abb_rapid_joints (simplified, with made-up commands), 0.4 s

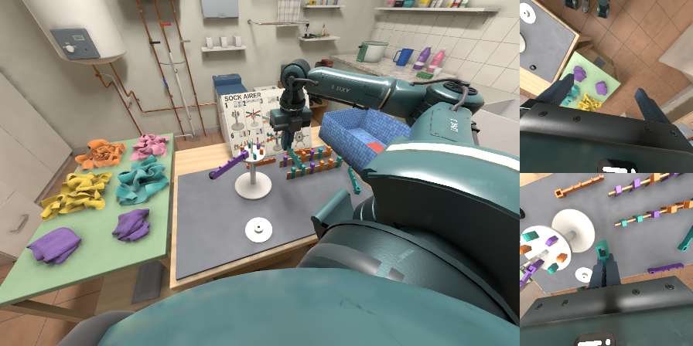R joints 104 84 -99 108 -87 94 50, 382 -436 213, 1 -1 -100, -44 -90 0, 4. L joints -26 142 60 87 -44 108 -137, 386 228 506, 0 0 -100, 0 100 0, 110. Torso joints 442. Base. Head -42 44. Camera 90 -55 543, 54 -48 -69, -67 -74 0
T_ROB_R: MoveAbsJ [104.4,84.4,-99.0,108.0,-87.5,94.4,49.7], v10, fine, tool0;
T_ROB_R: g_MoveTo 3.7;
T_ROB_L: MoveAbsJ [-25.9,141.5,59.9,87.0,-43.7,107.5,-137.5], v10, fine, tool0;
T_ROB_L: g_MoveTo 110.0;
Set_torso [441.6];
Set_base [0.0,0.0,0.0];
Set_head [-41.9,44.0];

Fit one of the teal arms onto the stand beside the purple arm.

T_ROB_R: MoveAbsJ [110.7,72.1,-103.7,111.7,-81.7,93.3,62.9], v300, fine, tool0;
T_ROB_R: g_MoveTo 0.0;
T_ROB_L: MoveAbsJ [-25.8,141.5,59.9,87.1,-43.6,107.5,-137.4], v10, fine, tool0;
Set_base [-0.1,0.0,0.0];
Set_head [-41.8,43.9];
